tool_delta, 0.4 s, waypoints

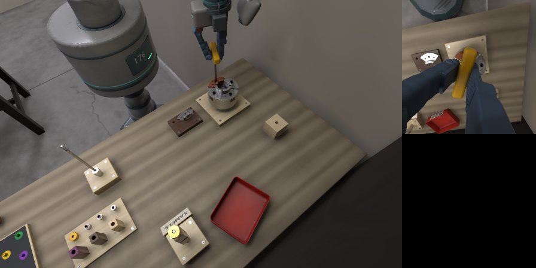R 18 424 514, 2 100 -1, 99 -2 15, 16. Base. Camera 621, -6 86 50, 100 7 0

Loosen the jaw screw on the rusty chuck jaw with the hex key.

R504499501500501446484
